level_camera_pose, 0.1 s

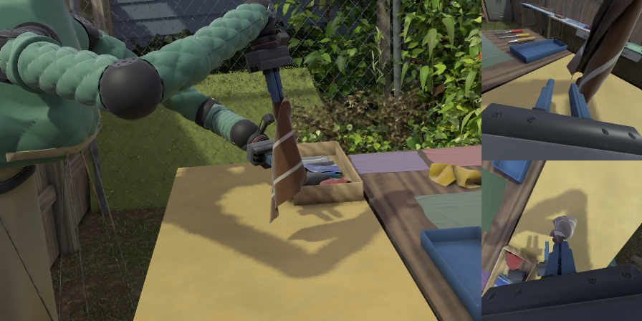R 69 293 1605, 16 97 -17, -72 0 -69, 2. L 90 495 1668, 53 29 -80, -83 -1 -56, 28. Base. Camera 679, -2 27 96, 100 8 0
R517573651516597483428500431002 L522624667553529420417499444028 B500500500

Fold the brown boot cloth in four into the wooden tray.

R517573651516597483428500431001 L526626664548525416413500450028
